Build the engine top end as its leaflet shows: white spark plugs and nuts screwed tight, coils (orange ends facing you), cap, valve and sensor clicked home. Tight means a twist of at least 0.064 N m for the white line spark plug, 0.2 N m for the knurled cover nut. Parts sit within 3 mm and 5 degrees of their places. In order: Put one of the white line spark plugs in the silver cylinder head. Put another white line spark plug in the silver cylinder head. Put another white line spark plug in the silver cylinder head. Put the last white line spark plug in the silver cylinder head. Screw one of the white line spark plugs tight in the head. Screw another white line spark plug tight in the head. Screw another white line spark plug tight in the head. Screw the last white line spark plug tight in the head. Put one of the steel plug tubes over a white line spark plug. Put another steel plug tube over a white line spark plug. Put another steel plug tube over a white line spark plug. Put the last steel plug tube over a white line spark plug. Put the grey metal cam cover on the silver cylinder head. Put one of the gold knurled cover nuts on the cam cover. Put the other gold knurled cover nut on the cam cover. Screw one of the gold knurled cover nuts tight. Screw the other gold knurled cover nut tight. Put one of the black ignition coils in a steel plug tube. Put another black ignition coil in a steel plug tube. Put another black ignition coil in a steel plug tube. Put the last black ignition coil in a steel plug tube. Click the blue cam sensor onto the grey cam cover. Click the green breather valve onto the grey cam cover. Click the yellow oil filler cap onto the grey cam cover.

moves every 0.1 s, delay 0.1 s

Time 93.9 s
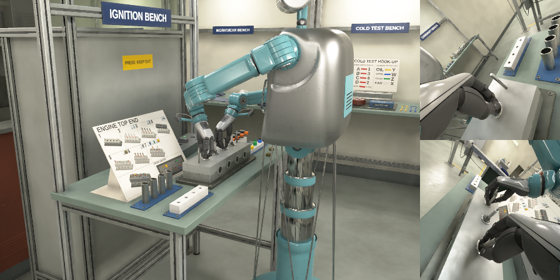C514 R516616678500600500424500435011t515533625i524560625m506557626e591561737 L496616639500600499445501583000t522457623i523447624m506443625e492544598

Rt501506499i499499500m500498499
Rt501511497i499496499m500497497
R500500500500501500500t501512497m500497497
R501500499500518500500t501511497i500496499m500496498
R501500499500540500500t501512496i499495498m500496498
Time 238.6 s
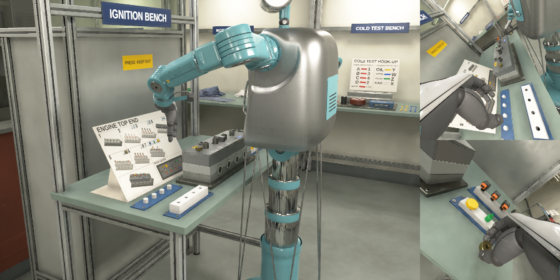C514 R583631749500600500412500547019t516528624i524561625m506562625e647525731 L468577565500600500503500400041t515481625i524425625m506425625e517504498

R495494496500490500500e504501496
R495496496500488500500e501500499
R495496496500488500500e501500499
R496495496500488500500e500499500
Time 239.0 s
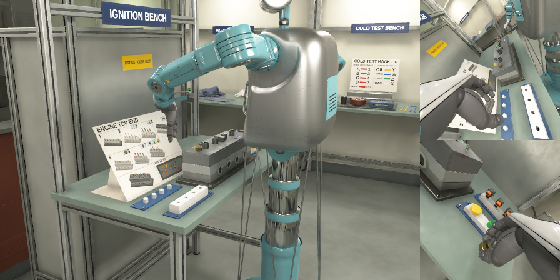C514 R581628747500600500406500533019t515528624i524561625m507563626e650526728 L468577565500600500503500400041t515481625i524425625m506425625e517504498

R496496496500488500500e498499502
R495496496500488500500e497499503
R494495497500488500500e497500503
R493495495500485500500e495497506
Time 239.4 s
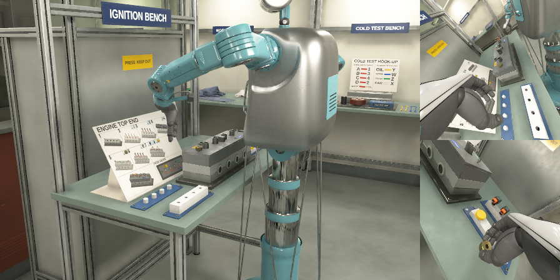C514 R579626746500600500401500517019t515528624i524561625m507563626e649526728 L468577564500600500503500400041t515481625i524425625m506425625e517503498

R491494492500480500500e498504501
R489492491500477500500e503516492
R488491490499476500500e503522489
R487491489499472500500e495519497
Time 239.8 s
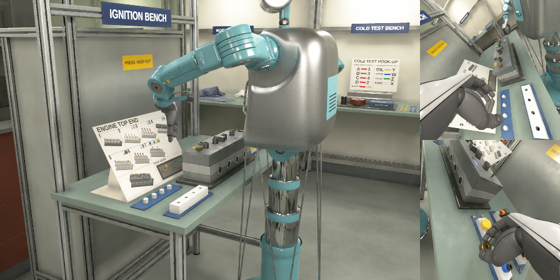C514 R575623742500600500401500488019t515528624i524561625m507563626e649528728 L468577565500600500503500400041t515481625i524425625m506425625e517504498

R482488485499462500500e481509514
R478486482500455500500
R478485484500455500500
R481485485499458500500e468512517
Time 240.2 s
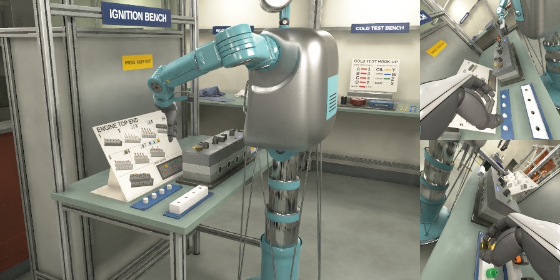C514 R567618736500600500423500436019t515528624i524561625m507563626e642533732 L468577565500600500503500400041t515481625i524425625m506425625e517504498

R482486485499458500500e469523509
R481487484500458500500e466529505
R479485484500456500500
R477484483500453500500
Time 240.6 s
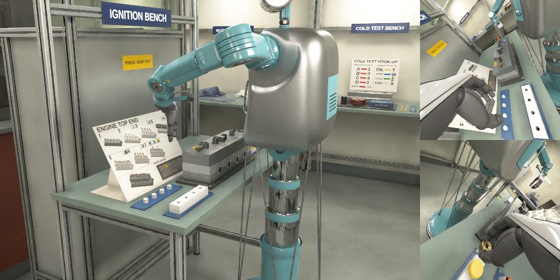C514 R559612729500600500475500403019t515528624i524561625m507563626e628541738 L468577564500600500503500400041t515481625i524425625m506425625e517503498

R476483482500451500500
R475483481500450500500e442514505
R475483481500449500500e440498509
R476482481500449500500e439486510
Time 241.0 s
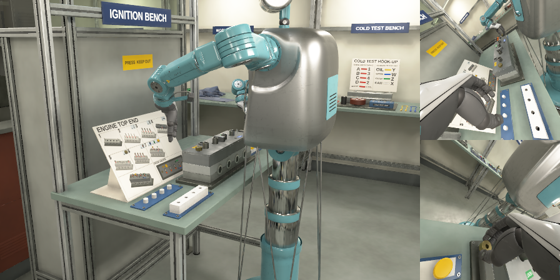C514 R549606721500600500547500412019t515528624i524561625m507563626e606551739 L468577564500600500503500400041t515481625i524425625m506425625e517504498

R476482481500450500500e440479507
R476483481500450499500t502510498m499493497e440475503
R477484482500452499500e443472499
R480486484500456500500e450469496
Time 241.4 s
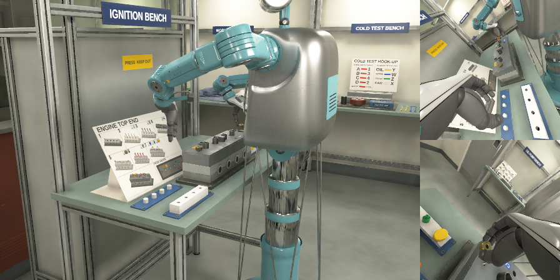C514 R538598713500600500595500468019t516528624i524561625m506562626e581543742 L468577564500600500503500400041t515481625i524425625m506425625e517504498

R485489488500467500500e464473496
R493494494500484500500e482485497
hold
Rt499509498i499497499m500495498
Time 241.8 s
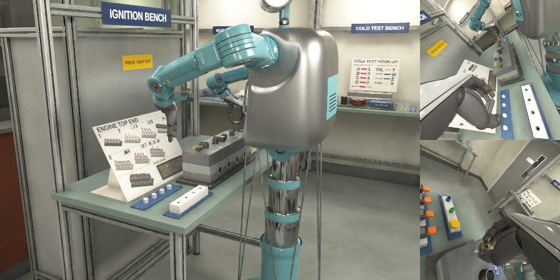C514 R533594709500600500600500507018t517528624i524561625m506562625e565533741 L468577564500600500503500400041t515481625i524425625m506425625e517504498

Rt499507498i499498499
R500503500
R501509500500501501500e499497501
R502513500m500496498e498494501
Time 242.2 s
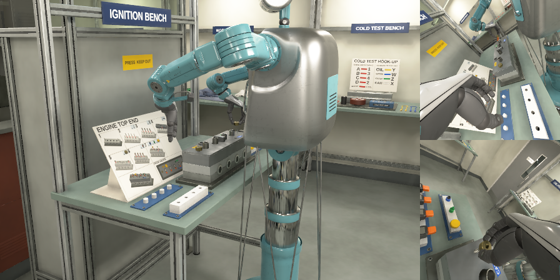C514 R533596709500600500600500506019t517528624i524561625m506562625e565533741 L468577564500600500503500400041t515481625i524425625m506425625e517503498

R501511501500500501500e498495501
R501508500i500498500e498497500
R500505499e497497500
Rt499507499e497495500
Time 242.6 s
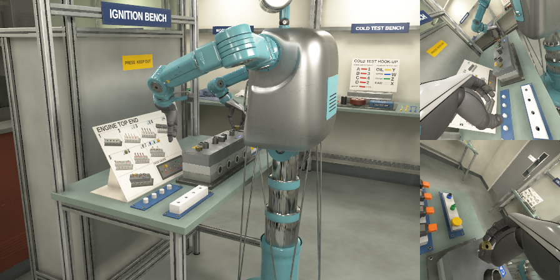C514 R534600709499600500600501506019t516528624i524562625m506562625e564531741 L468577564500600500503500400041t515481625i524425625m506425625e517504498

R500501500
R501501501e499494501
R501501501e498493501
R500500501e497494500
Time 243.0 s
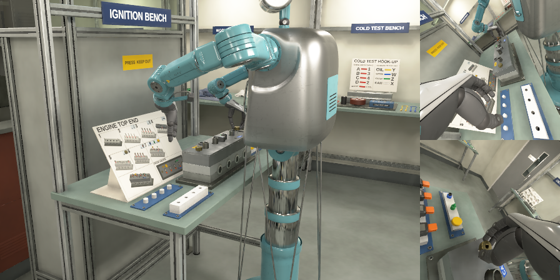C514 R534601709499600500600501506019t516528625i524561625m506563625e563529741 L468577564500600500503500400041t515481625i524425625m506425625e517504498

R499500500
R499501500
hold
hold
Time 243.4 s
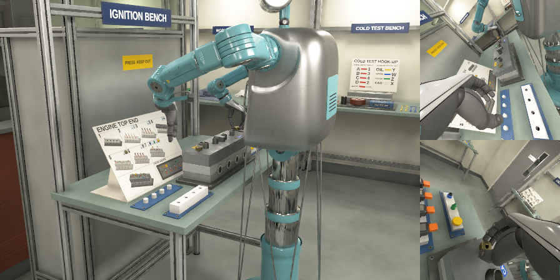C514 R534601709499600500600501506019t516528625i524561625m506563625e562528741 L468577564500600500503500400041t515481625i524425625m506425625e517504498

R500500499
hold
hold
hold
R500505500
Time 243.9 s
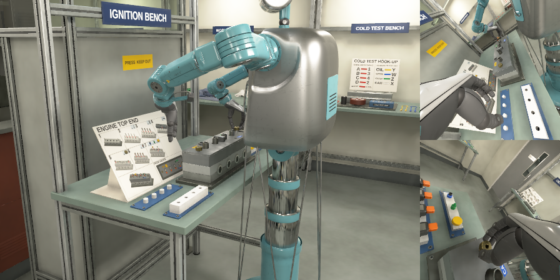C514 R534601709499600500600501506019t516528625i524561625m506563625e562528741 L468577564500600500503500400041t515481625i524425625m506425625e517504498

R499509500
R499507500
hold
hold
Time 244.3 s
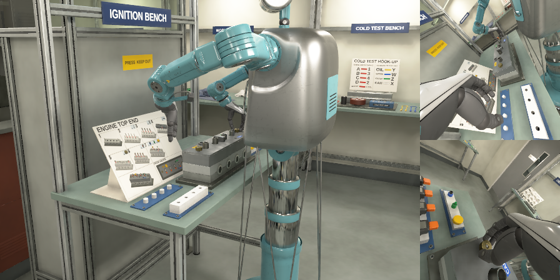C514 R534604709499600500600501506019t516529625i524562625m506563625e562529741 L468577565500600500503500400041t515481625i524425625m506425625e517504498

R499487500t499506498m500496499
R499475500t500502500i500499500m500498500
R499469500t500499500i500501500m500501500e501481505
R501472500t500492501i500508500m500507500e498476504
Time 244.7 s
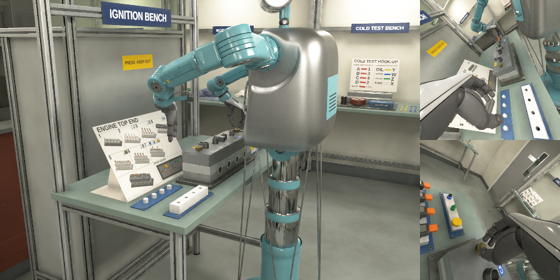C514 R533597709499600500600501506014t516532624i524560625m506561625e563527742 L468577565500600500503500400041t515481625i524425625m506425625e517504498

R501483500t500489500i500512500m500511500e499483503
R500494500t500492500e498494500
hold
hold
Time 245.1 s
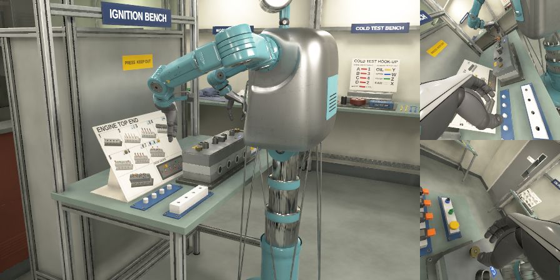C514 R533591709499600500600501506035t516522624i524572625m506571625e562520743 L468577564500600500503500400041t515481625i524425625m506425625e517504498

B499499500
B493493500
B482484500
B472476501
B470474501
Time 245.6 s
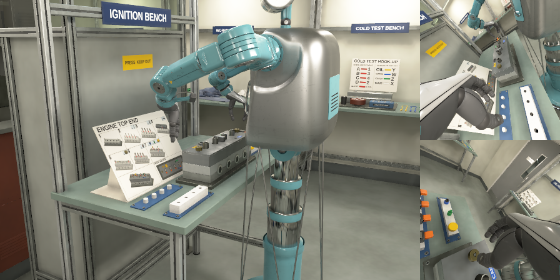C514 R537591710500600500600500506037t515521624i524573625m506572625e567520744 L472577565500600501503501400041t515481625i524425625m506425625e522504500

B476479500
B487489500
hold
hold
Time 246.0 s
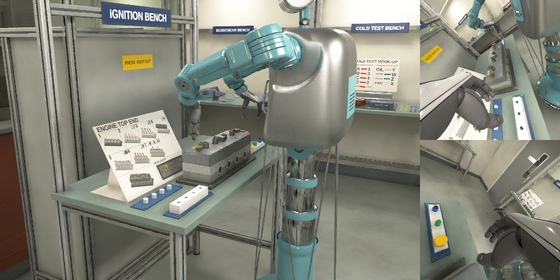C514 R553591713499600500600501506037t515521624i524573625m506572625e580520747 L488576569499600500503500400041t515481625i524425625m506425625e536504502

R499500500
hold
hold
hold
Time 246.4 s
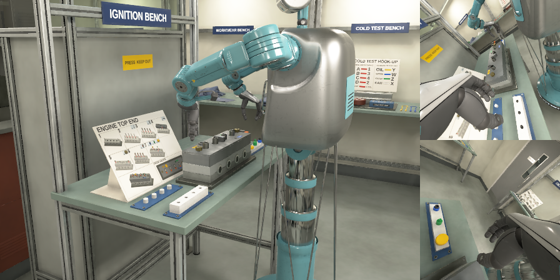C514 R551591713499600500600501506037t515521624i524573625m506572625e580520747 L486577568500600500503500400041t515481625i524425625m506425625e535504502

hold
hold
hold
R488501497 L489502514500491500500t500497500i500502500m500502500
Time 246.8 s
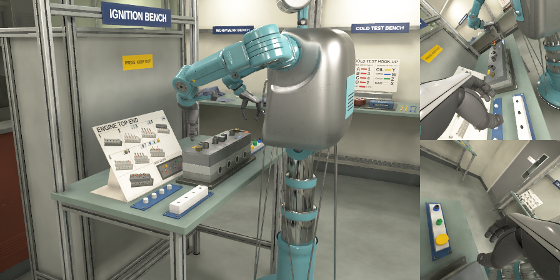C514 R551591713499600500600501506037t515521624i524573625m506572625e580520747 L486577568500600500503500400041t515481625i524425625m506425625e535504502

R474502494 L477505528500481500500t501493499i500501500
R465504491500500499500 L470507536500475500500t500498500i500501500m500502500
R463505491 L469506540500473500500i500501500
R472508493 L470506542500472500500
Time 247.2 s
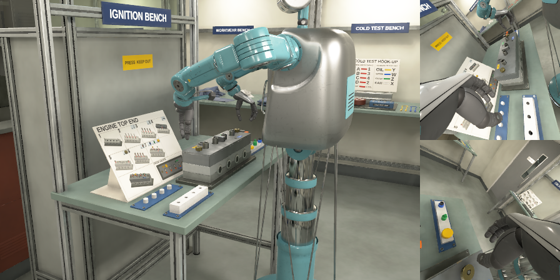C514 R542592711500600500600500506037t515521624i524573625m506572625e572522742 L478579578500600500526500403035t515477624i524427625m506427625e527506505

R485512496 L471506542500472501500
R494511499 L476507544500472501500
L484508548500471501500
R500501500 L495510550500470501500
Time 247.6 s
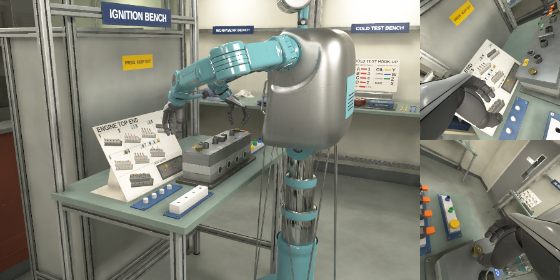C514 R534596709500600500600500506037t515521624i524573625m506572625e566525736 L467582596501600499562499421036t515479625i524428625m506428625e512515514

L510511550500467501500e463532546
L526510546500466502500e467534552
L539509538500467502500e474537556
L545510529500469501500e481537557
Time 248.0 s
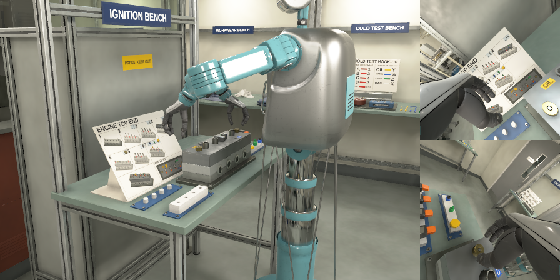C514 R534596709500600500600500506037t515521624i524573625m506572625e566525736 L470586616501600500590499457036t515479625i524428625m506428625e497528533

L542512522500472501500
L533515516499478501500
L520518509499489500500
L509517504
